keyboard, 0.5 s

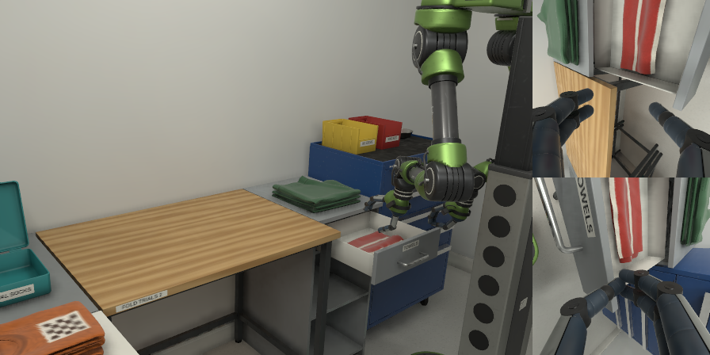R 658 669 1728, -46 68 57, -42 -73 53, 0, tips 0 -3 145, 12 6 146, -12 4 146. L 401 610 1600, -44 70 55, 44 71 -55, 70, tips 0 44 146, 12 -43 147, -12 -43 147. Base. Camera 1497, 1 28 96, 100 -3 0

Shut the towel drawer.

R> d12 f47 s6 i1 j1 thumb 0 -1 -1
